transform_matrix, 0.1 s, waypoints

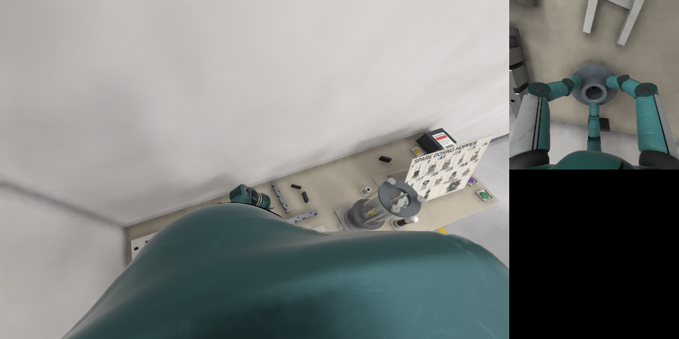R 329 -128 795, 0 0 -100, 24 97 0, 45, tips 0 -31 152, 27 15 152, -27 15 152. Base. Head -20 62. Camera 91 -22 1700, 44 -16 -88, -34 -94 0
matrix: -0.970 0.241 0.003 0.329 0.241 0.970 0.001 -0.128 -0.003 0.002 -1.000 0.795; gripper: 0.045; thumb: 0.000 -0.031 0.152; index: 0.027 0.015 0.152; middle: -0.027 0.015 0.152
base: 0.000 0.000 0.000
head: -0.349 1.081

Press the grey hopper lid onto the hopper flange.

matrix: -0.968 0.252 -0.006 0.329 0.252 0.968 0.001 -0.128 0.006 -0.001 -1.000 0.796; gripper: 0.035; thumb: 0.000 -0.026 0.152; index: 0.021 0.013 0.152; middle: -0.022 0.013 0.152
